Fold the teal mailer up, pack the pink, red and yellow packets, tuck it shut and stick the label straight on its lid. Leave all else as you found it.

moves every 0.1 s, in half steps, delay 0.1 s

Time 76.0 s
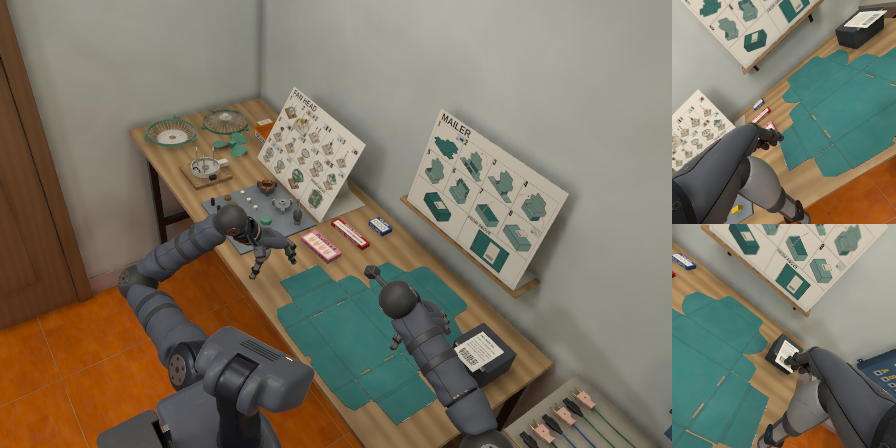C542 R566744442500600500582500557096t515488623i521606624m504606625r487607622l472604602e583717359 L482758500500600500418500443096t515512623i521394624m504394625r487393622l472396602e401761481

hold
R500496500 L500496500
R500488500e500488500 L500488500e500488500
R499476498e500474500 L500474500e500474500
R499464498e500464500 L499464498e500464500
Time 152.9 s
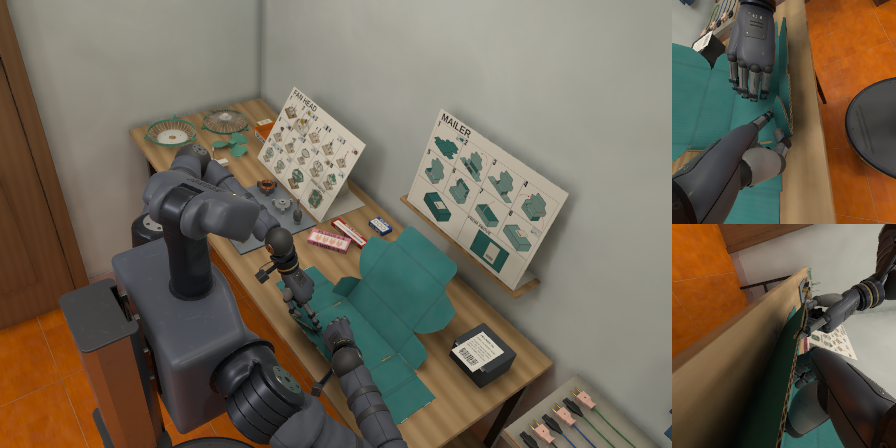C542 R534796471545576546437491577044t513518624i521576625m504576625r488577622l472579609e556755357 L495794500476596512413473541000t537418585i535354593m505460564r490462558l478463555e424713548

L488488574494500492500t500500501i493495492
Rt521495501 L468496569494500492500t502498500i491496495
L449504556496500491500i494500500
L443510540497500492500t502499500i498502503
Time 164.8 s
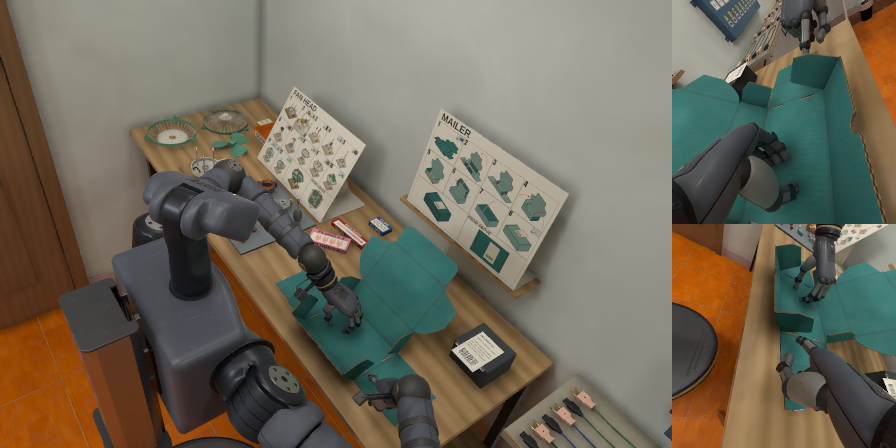C542 R554792419503599483486517597000t538583585i526644596m505540564r490537559l479538555e555726326 L529797486499600501408499540030t514478624i520433624m504433624r487429622l472427609e449721543

R438510458500516500500
R424512461501518502500
R424512485504516502500
R432512525506514501500
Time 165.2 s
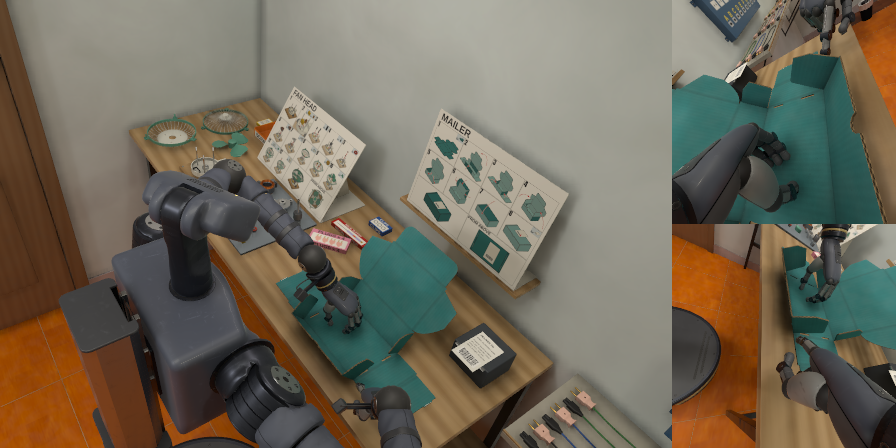C542 R540793411501599484496516599000t538583585i526644596m505540564r490537559l479538555e550723319 L529797486499600501408499540030t514478624i520433624m504433624r487429622l472427609e449721543

R449510553503510500500e523552547
R484492550
R518474536500502500500
R537474528i501499501
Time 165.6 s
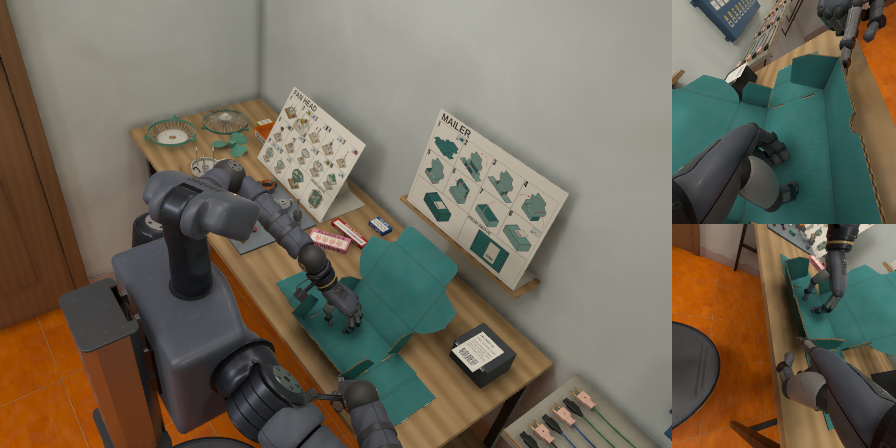C542 R533792421500599486502514599000t538583585i526644597m505540564r490537559l479538555e555730327 L529797486499600501408499540030t514478624i520433624m504433624r487429622l472427609e449721543

R538484527
R514498510
R484512487i497502498
R475520471501500502500i496503496
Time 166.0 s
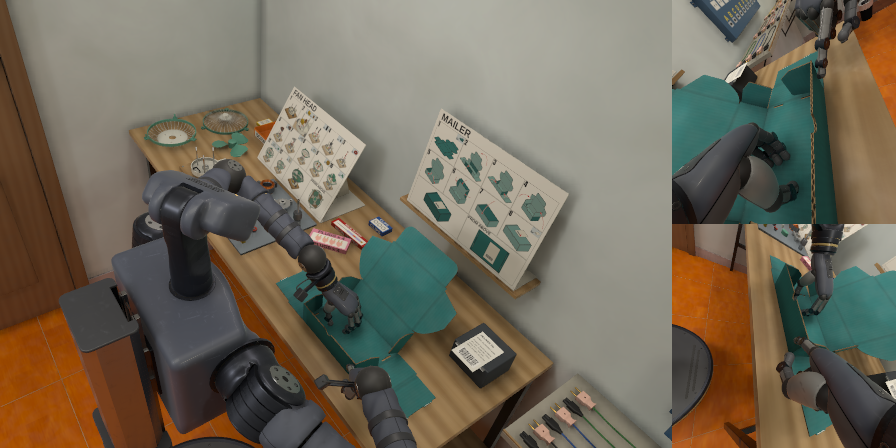C542 R535791422500599486502514599000t538583585i527643597m505540564r490537559l479538555e555730328 L529797486499600501408499540030t514478624i520433624m504433624r487429622l472427609e449721543

R484520463501498502500i499501498
R505510448503494500500i501500500
R521500439506490501500
R519496457i501499501
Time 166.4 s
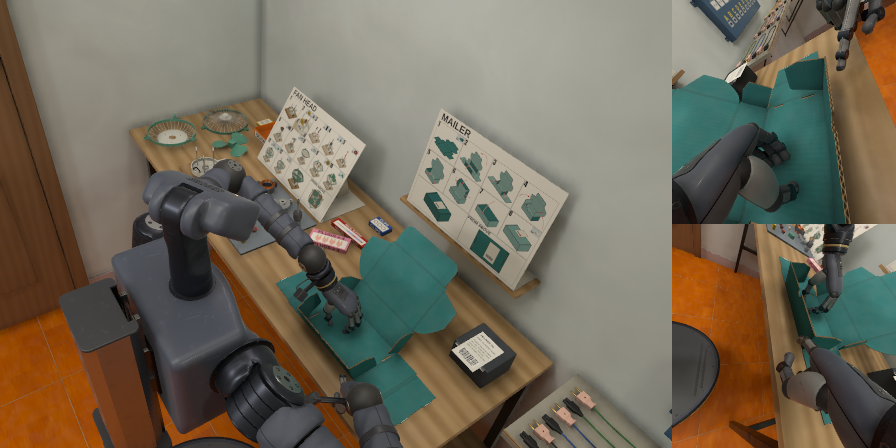C542 R534792411500599489498511599000t538583585i527644596m505540564r490537559l479538555e548720317 L529797486499600501408499540030t514478624i520433624m504433624r487429622l472427609e449721543

R510500486
hold
hold
R505502504500500500500
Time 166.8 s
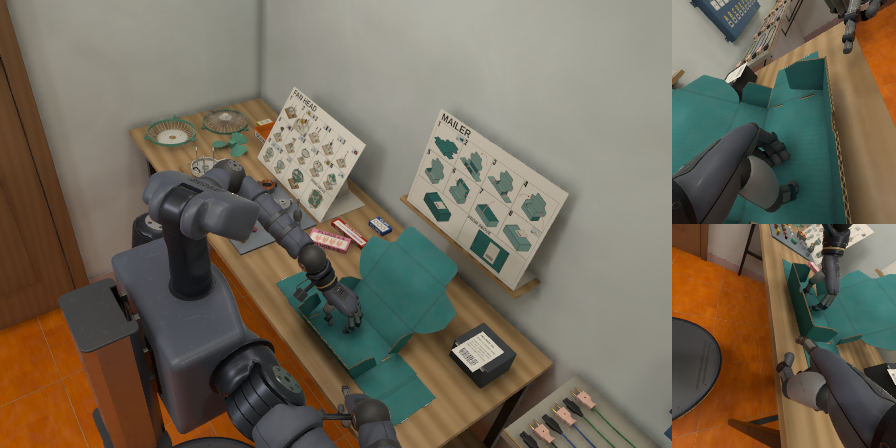C542 R535792409500599489497511599000t538583585i527643597m505540564r490537559l479538555e547718315 L529797486499600501408499540030t514478624i520433624m504433624r487429622l472427609e449721543

hold
Re496508498
hold
Re492514496
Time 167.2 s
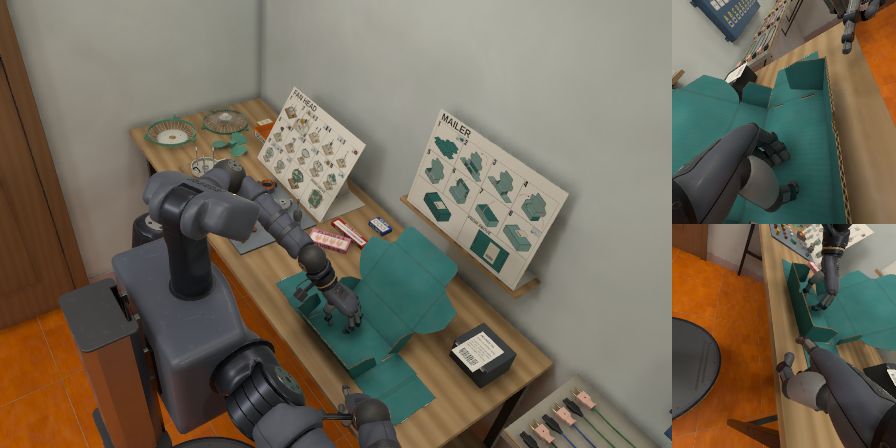C542 R535792409500599490497510599000t538583585i527643597m505540564r490537559l479538555e546719314 L529797486499600501408499540030t514478624i520433624m504433624r487429622l472427609e449721543

Re489518495
Re489518495
Re489518495
hold
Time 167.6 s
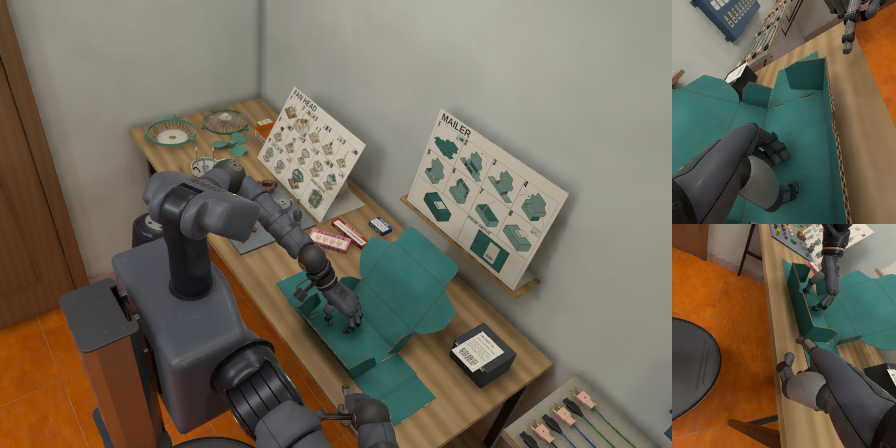C542 R535792409500599490497510599000t538583585i527643596m505540564r490537559l479538555e544723313 L529797486499600501408499540030t514478624i520433624m504433624r487429622l472427609e449721543

Re489518495
Re484526494
Re481530494
Re481532494
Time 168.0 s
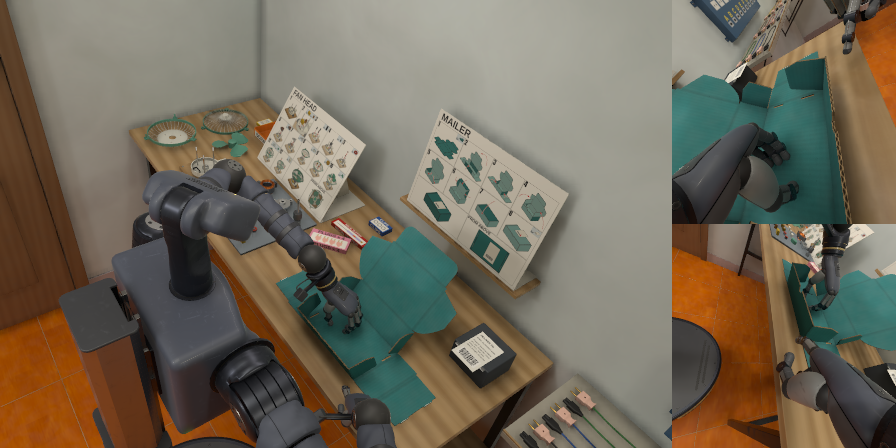C542 R535792409501599490497510599000t538583585i527643596m505540564r490537559l479538555e541727312 L529797486499600501408499540030t514478624i520433624m504433624r487429622l472427609e449721543

Re477538494
Re473544497
Re479534498
hold
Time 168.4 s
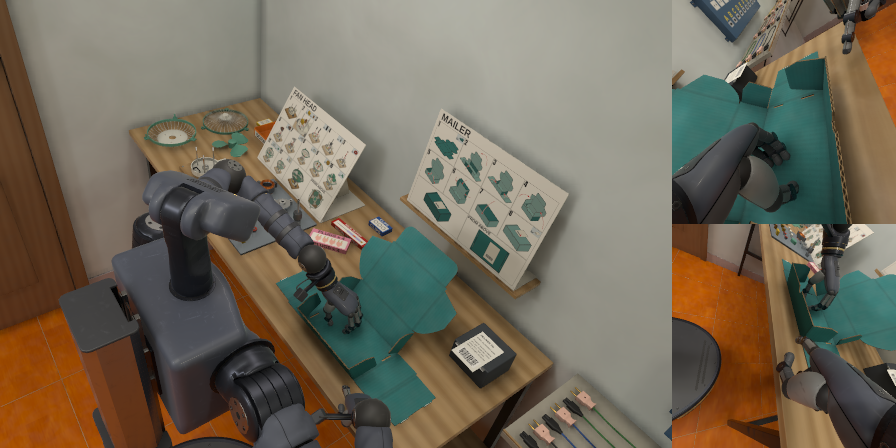C542 R535792409500599490497510599000t538583585i527643596m505540564r490537559l479538555e536735311 L529797486499600501408499540030t514478624i520433624m504433624r487429622l472427609e449721543

hold
R542488512511494502500t502491511i499491510m500498509r500497509l501497506
R580474520522488504500t489451536i495449528m499513546r499509545l500503535
R599466523529486504500t478439536i495444527m499532557r497535559l494532552
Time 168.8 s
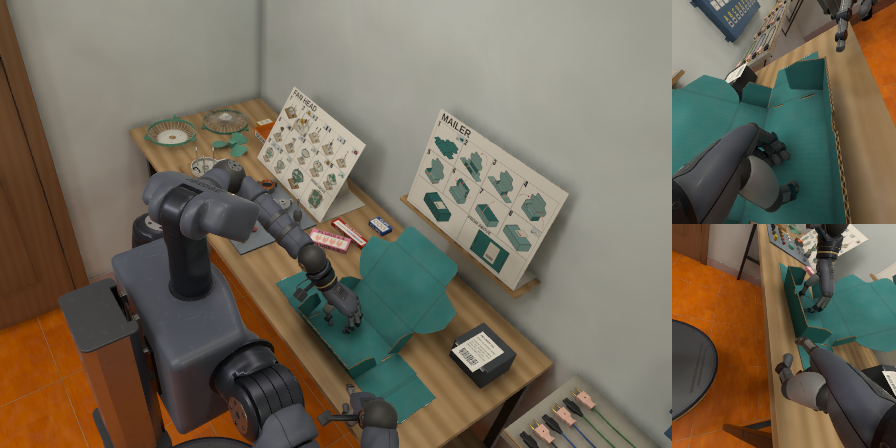C542 R543789411500600498493502600000t539571600i525629610m506537579r490534573l481534565e538730310 L529797486499600501408499540030t514478624i520433624m504433624r487429622l472427609e449721543

R599468523531486503500t478447524i496454515l490543544e507490503
R582480523532488504500t486470507i498475503m499527519r499529518l494536520
R559494522532490507500t494487502m500514506r500514504l501518503
R548504520532492507500r500509503l502508500
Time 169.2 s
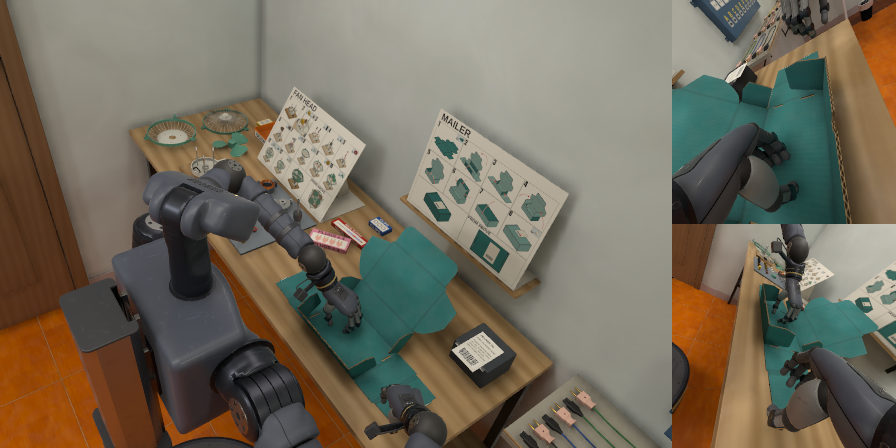C542 R561784416495597524483475595046t516517625i521578625m504576625r488574620l471577610e538733311 L529797486499600501408499540030t514478624i520433624m504433624r487429622l472427609e449721543

R543508519532492507500r500506502l501505500
R540510518535492507500m500501500
R538512520535494507500
R538512520533494509500
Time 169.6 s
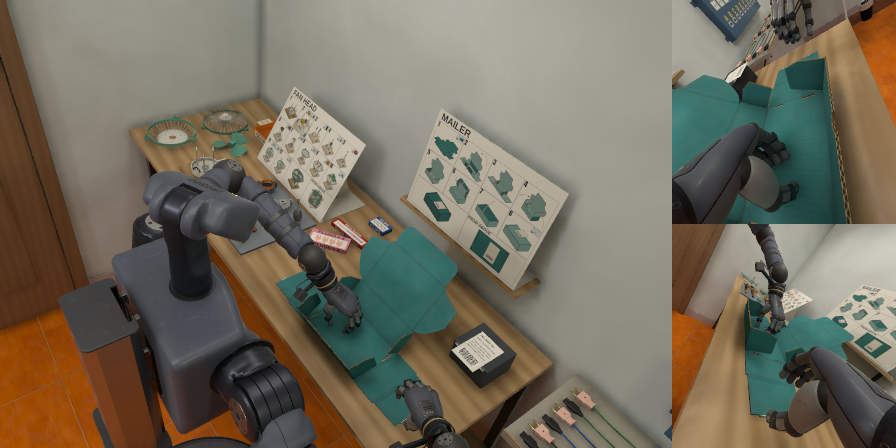C542 R568785421488587548481451585047t516516625i521577626m504578626r488578622l472580609e533749317 L529797486499600501408499540030t514478624i520433624m504433624r487429622l472427609e449721543

R540512518533492509500
R541512520532492507500
R537512521529494507500
R522508514518496505500
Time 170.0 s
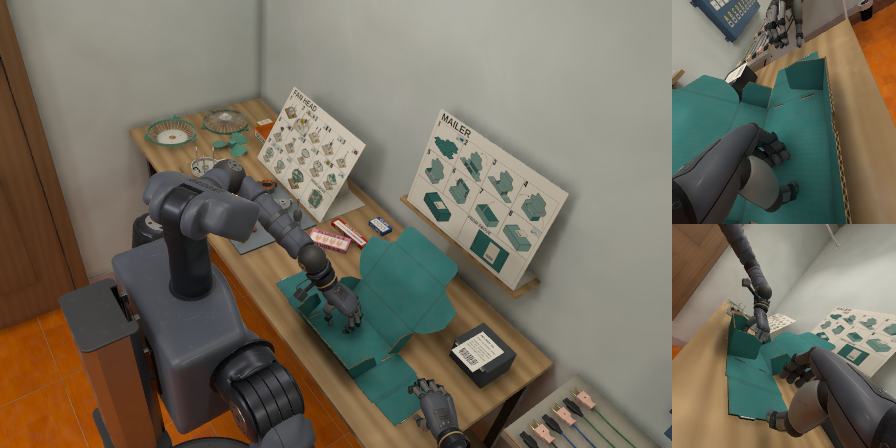C542 R575786425481574565479433571047t516516625i521577626m504578625r488578622l472580609e532762329 L529797486499600501408499540030t514478624i520433624m504433624r487429622l472427609e449721543

R509504506507498503500
hold
hold
hold
hold
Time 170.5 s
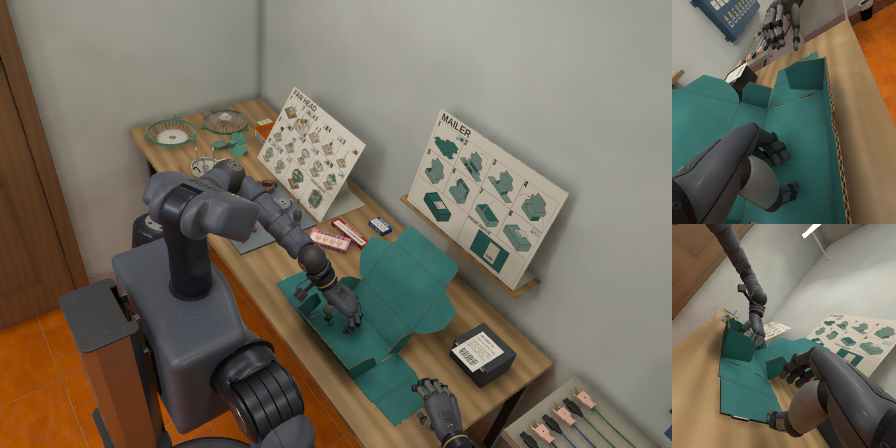C542 R575786425480572567479430569047t516516625i521577626m504578625r488578622l472580609e532764330 L529797486499600501408499540030t514478624i520433624m504433624r487429622l472427609e449721543

hold
R502506503
hold
R504504502
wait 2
R502518503507500503500
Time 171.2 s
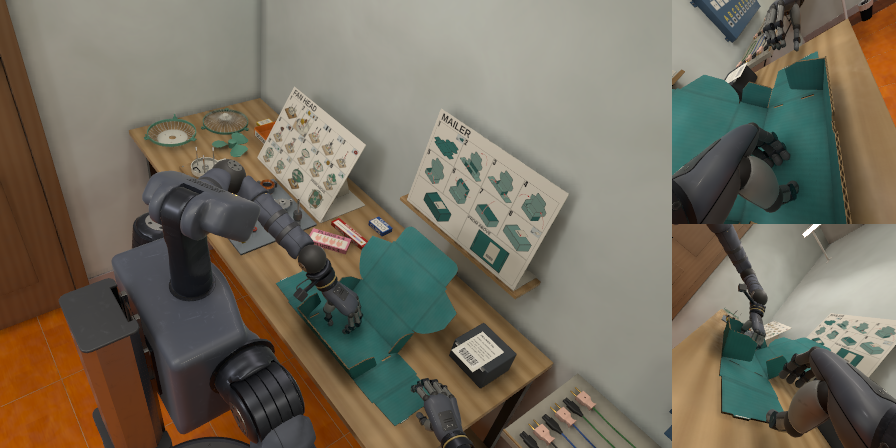C542 R575786425480572567479430569047t516516625i521577626m504578625r488578622l472580609e532764330 L529797486499600501408499540030t514478624i520433624m504433624r487429622l472427609e449721543

R499532506515500504500e485522518
R496534508515500504500
R495524511510500503500
R495514513
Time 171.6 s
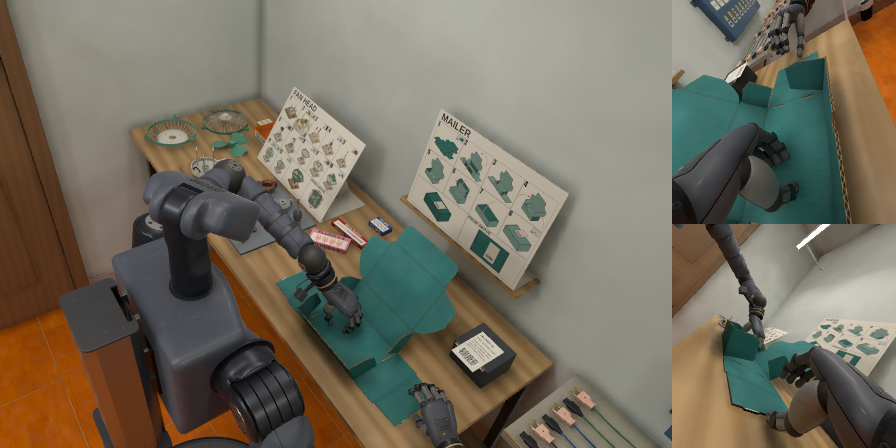C542 R574792426478564573481423562047t515516625i521577626m504578625r488578622l472580609e529768334 L529797486499600501408499540030t514478624i520433624m504433624r487429622l472427609e449721543

R498508514
R498506514
R498504514498500501500t499498500
R494494516496500501500
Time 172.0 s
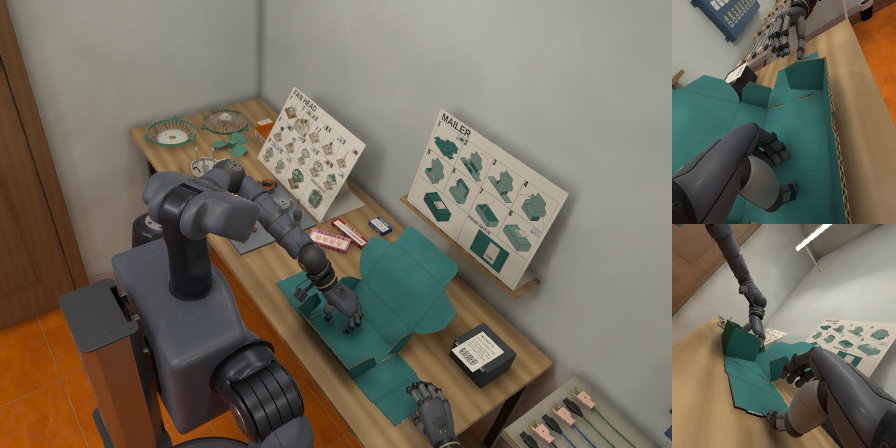C542 R573791428479565573481424562049t514514624i521577626m504578625r488578622l472580609e529769334 L529797486499600501408499540030t514478624i520433624m504433624r487429622l472427609e449721543

R494482516490500500500
R495474518489500498500
R495472518488500496500t502506500 Lt502487498
R492472520489500498500t503509500
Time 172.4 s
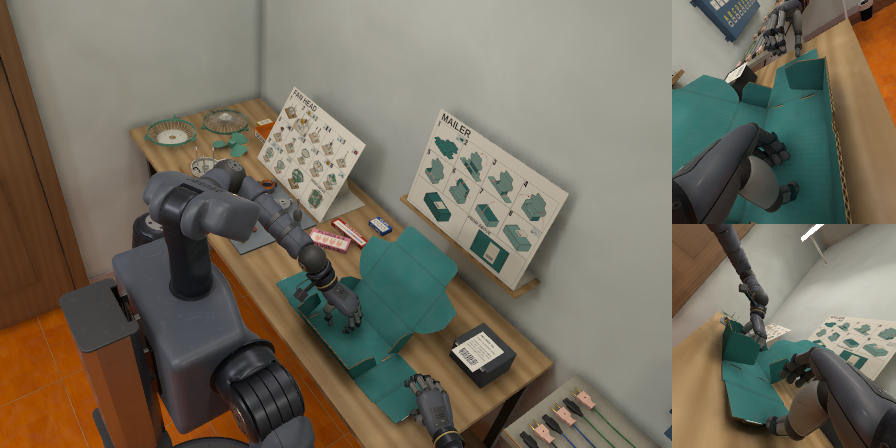C542 R571786430481572566479431569055t512508624i521577626m504578625r488578622l472580609e531765331 L529797486499600501408499540030t514478624i520433624m504433624r487429622l472427609e449721543

R490474524489500498500t504511500
R490476527490500497500t505513499
R486478529490500497500t505515499
R485482530490500500500t505516499e519482496
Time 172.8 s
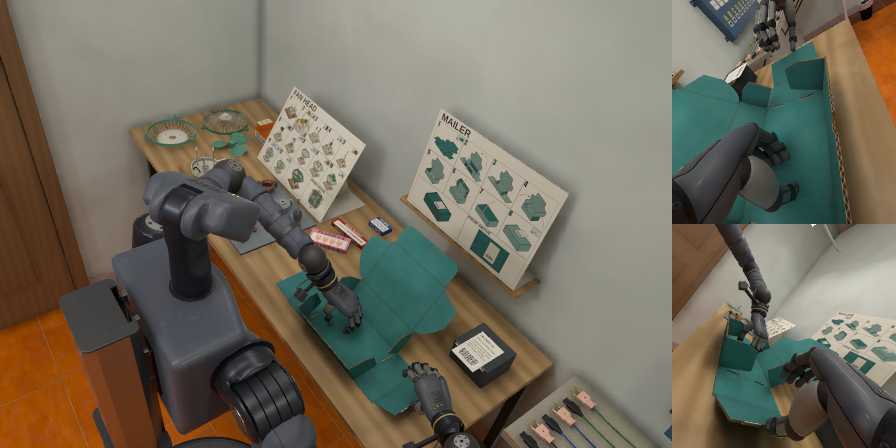C542 R569781433483578561477437574055t513508624i521577626m504578625r488578622l472580609e535761329 L529797486499600501408499540030t514478624i520433624m504433624r487429622l472427609e449721543

R483488531490500500500t506517499e519484499
R488498525t506517499e510494503
R494506516t506515499e499506506
hold
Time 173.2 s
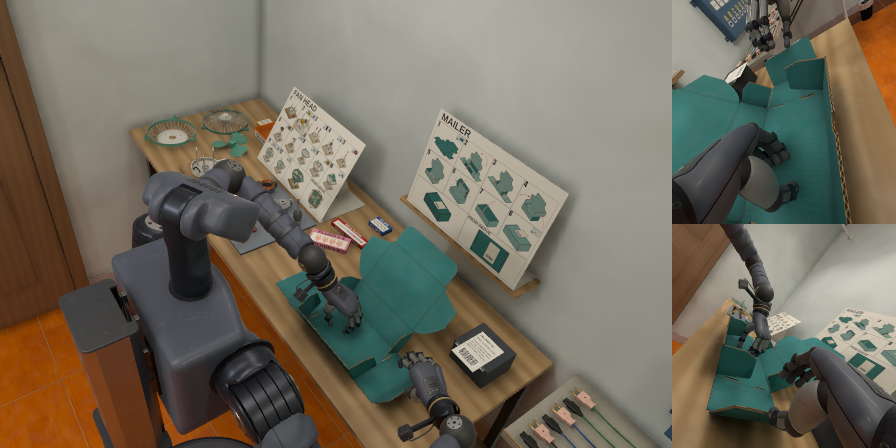C542 R567778436484581556477441578039t517524623i521577626m504578625r488578622l472580609e538758329 L529797486499600501408499540030t514478624i520433624m504433624r487429622l472427609e449721543

Rt502503500
Rt501498501
Rt501496501
R506508501501500502500t500494501 Lt501488498
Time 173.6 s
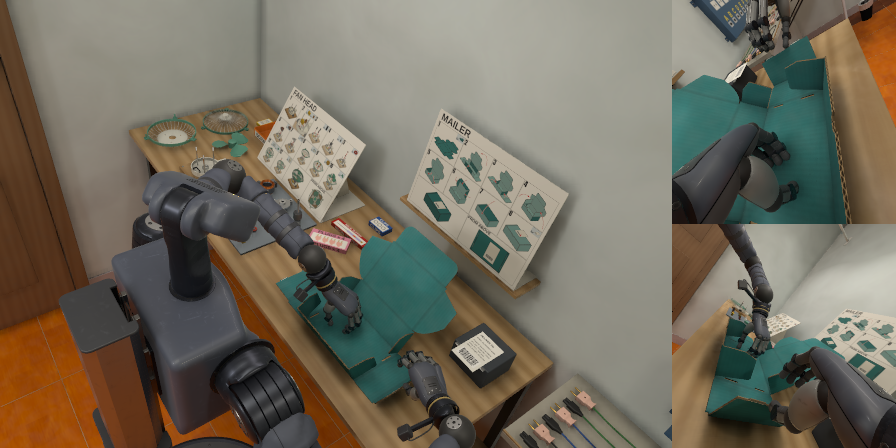C542 R567778436484580557477441577038t517525624i521577626m504578625r488578622l472580609e538758329 L529797486499600501408499540030t514478624i520433624m504433624r487429622l472427609e449721543

R523516474511500505500t500493501
R542528448517498507500t500492501
R552554456519488509500t500494501
R547572484515478507500t499496500
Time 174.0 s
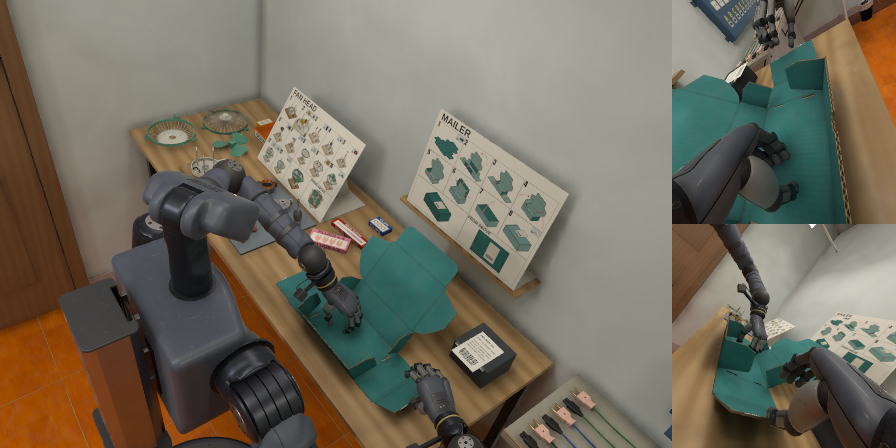C542 R575786428476572565476431568047t517516625i521577626m504578625r488578622l472580609e535762331 L529797486499600501408499540030t514478624i520433624m504433624r487429622l472427609e449721543

R512552521508476504500t498499500
R481514545500478500500
R472476544492482496500
R476448536488484494500e531476505
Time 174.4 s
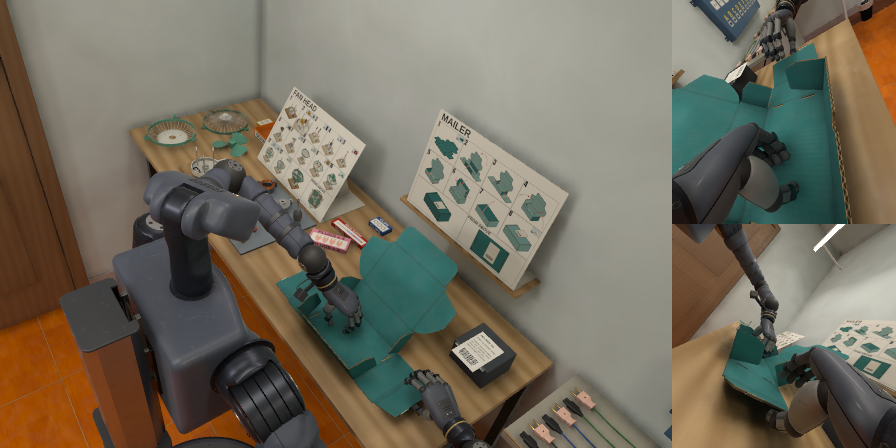C542 R571787434468572561466431564048t515515625i521577626m504578625r488578622l472580609e539766341 L529797486499600501408499540030t514478624i520433624m504433624r487429622l472427609e449721543

R476440536485486493500e534470503
R474444543485488493500e531476513
R467456550488490494500e528486522
R463466558490490492500
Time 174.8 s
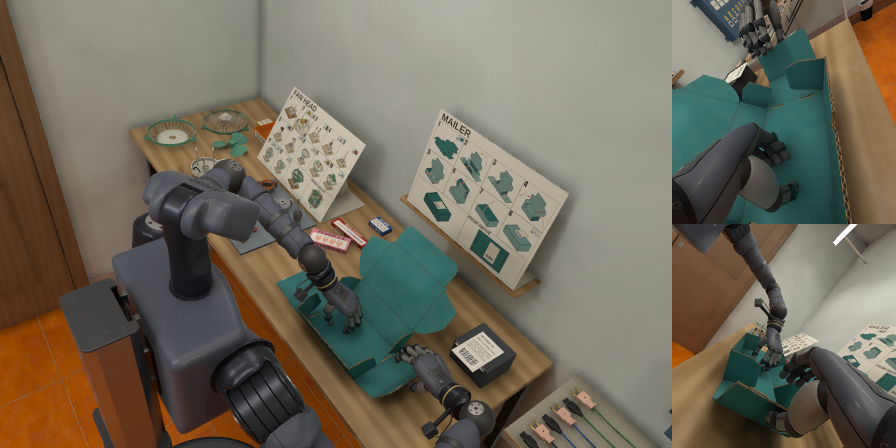C542 R563775444467581549455441567049t514514625i521577626m504578625r488578622l472580609e546760344 L529797486499600501408499540030t514478624i520433624m504433624r487429622l472427609e449721543

R460476562490490492500t501503500
R460482562488492494500
R459494563488496494500t500504499
R457504564489500491500
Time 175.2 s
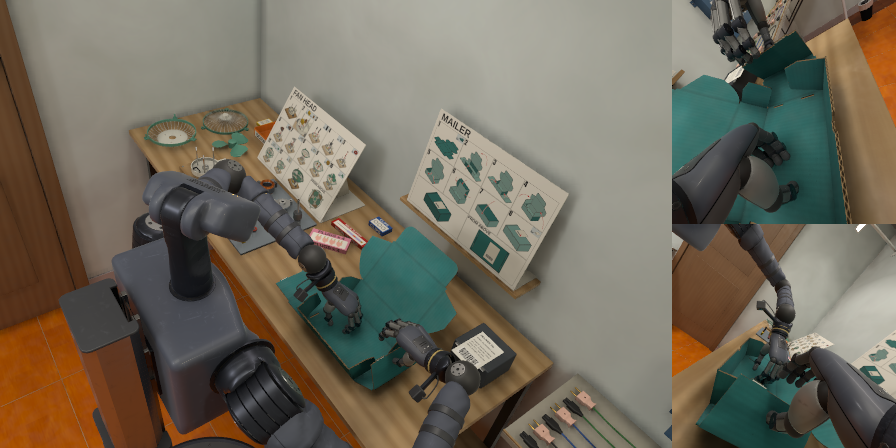C542 R555771455469586541449449569048t515515625i521577626m504578625r488578622l472580609e551760353 L529797486499600501408499540030t514478624i520433624m504433624r487429622l472427609e449721543

R456512565486500490500t500503499
R460514562486500490500
R476514539491500494500
Rt501499501
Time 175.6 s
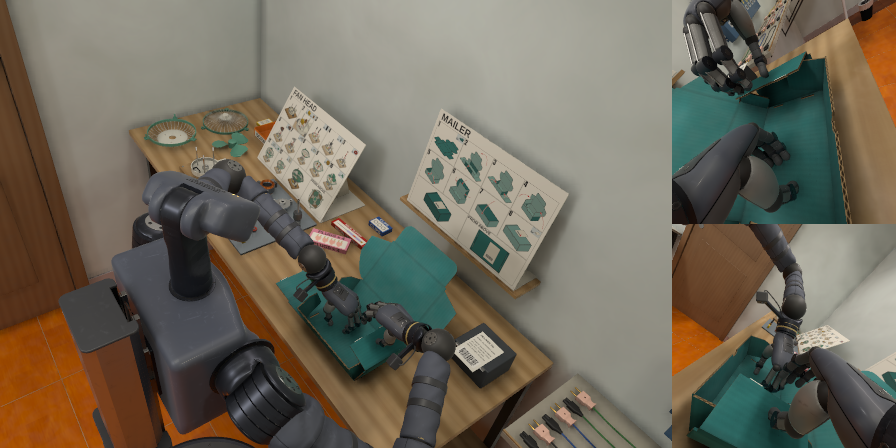C542 R547773466476591532445460573044t515519623i521577626m504578625r488578622l472580609e553760362 L529797486499600501408499540030t514478624i520433624m504433624r487429622l472427609e449721543

R504506502t501498501
Lt502487498i500504500m500501500
Rt501496501
L493530505
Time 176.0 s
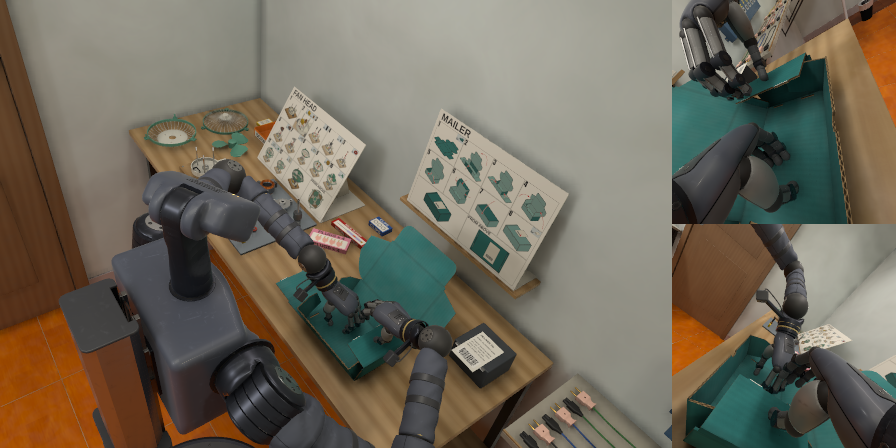C542 R547772466476591533445460573044t514519624i521577626m504578625r488578622l472580609e553760363 L529797486499600501408499540029t514478624i520433624m504434624r487429622l472427609e449721543

Rt502496501 L493492505t501490499i501501501m500498501r500499500
Rt502495501 L493446505t500502501i501497501m500495501r500498500l500498500
L500402503t499511502i501493501m500494501r500497500l500497500
Rt499493501 L498394501500498500500t499511502e493434507
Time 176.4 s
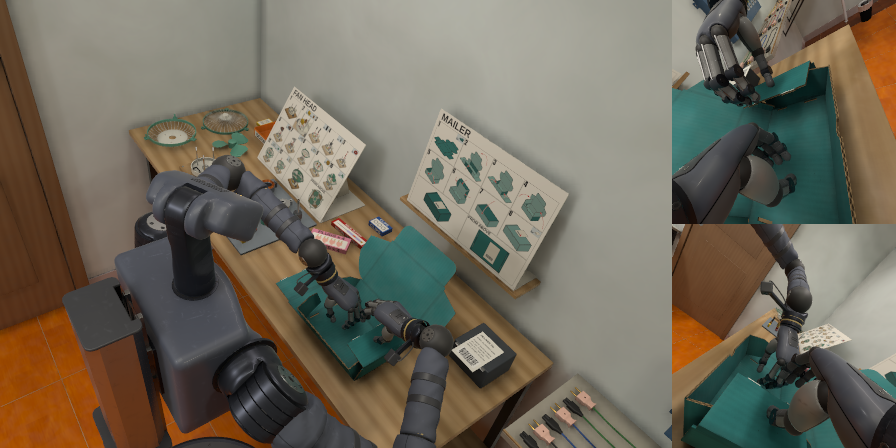C542 R547772467476591532445459573044t517519624i521577626m504578625r488578622l472580609e553760363 L528786487498600501408498540028t515473624i521431625m504429625r487428622l472426609e447715544

Rt498493500e499498496 L498424504500488503500i500496500e493454505
Rt499492500 L500460510500474503500t500503500m500499500e494478502
L498482514500466503500e496492501
Re496506498 L495490513499464506500e497502500
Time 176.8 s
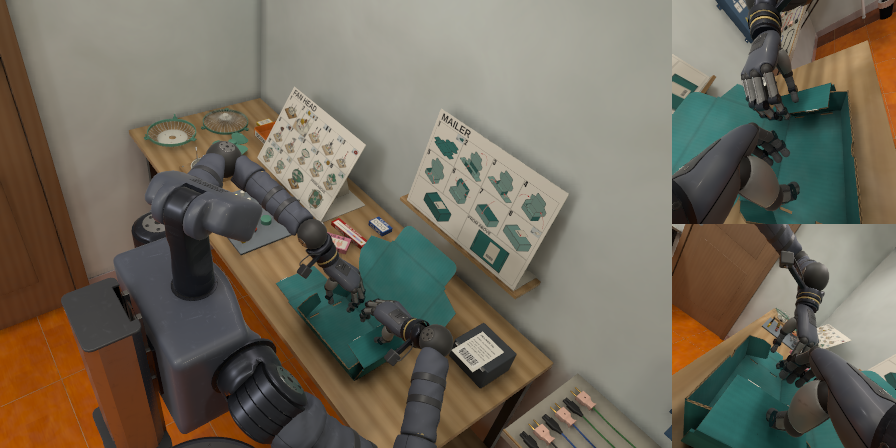C542 R547772466476591532445459573046t516517624i521577626m504578625r488578622l472580609e554759362 L527774488496600500402496521037t515479624i521427625m504427625r487426622l472424609e445709545

Rt498493501 L496490515499464506500e500500500
L498492514500464503500
Rt498493500 L498492514500462503500
L498494514501462504500
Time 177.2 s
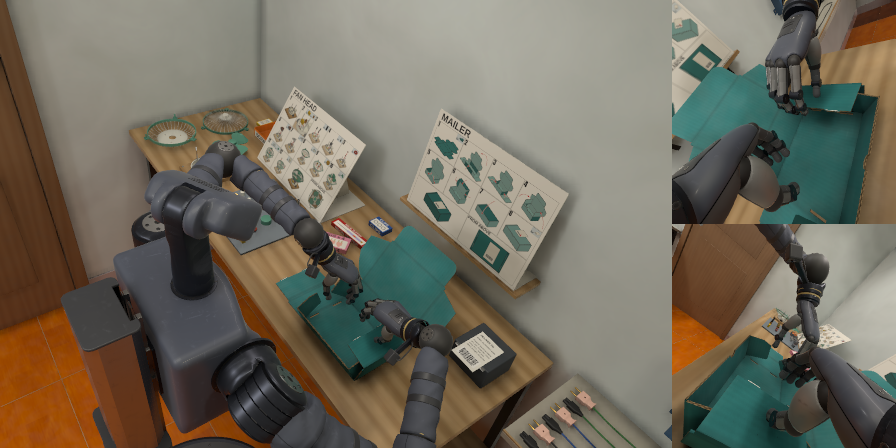C542 R547772466476591532445459573046t516517625i521577626m504578625r488578622l472580609e554759362 L526772491494600498400494496037t515479624i521427625m504427625r487426622l472424609e445709545

L498492514501464504500
Rt498493500 L496492515498464504500
L496494515498462504500
L496498515501462504500
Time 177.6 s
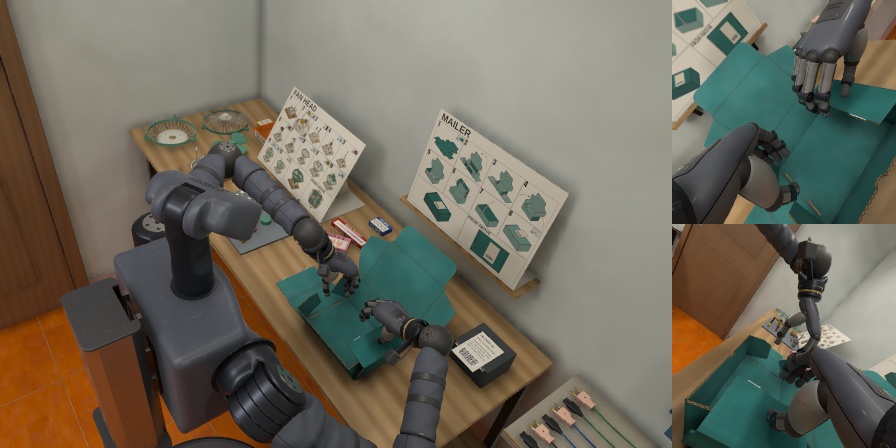C542 R547772466476591532445460573047t516516624i521577626m504578625r488578622l472580609e554759362 L525770495492600495407491465037t515479624i521427625m504427625r487426622l472424609e447709545

Rt497493501 L498500514501464504500e520496493
L498502514499464506500e517494496
L496502515499462506500e517496496
Rt497492500 L495504513501462504500
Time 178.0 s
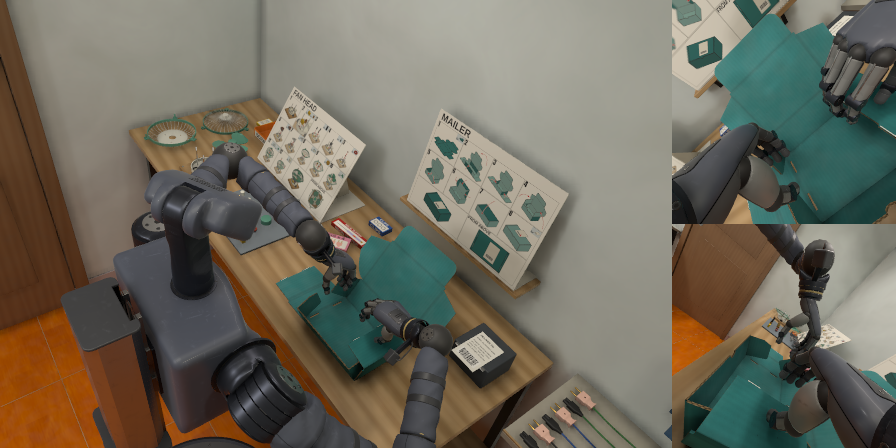C542 R547772466476591532445459573046t515517625i521577626m504578625r488578622l472580609e554759362 L524770497491599491421487440037t515479624i521427625m504427625r487426622l472424609e451708544

L498504514501464504500
R504510499 L498502514500466503500
Rt497492500 L499502508500478503500
hold
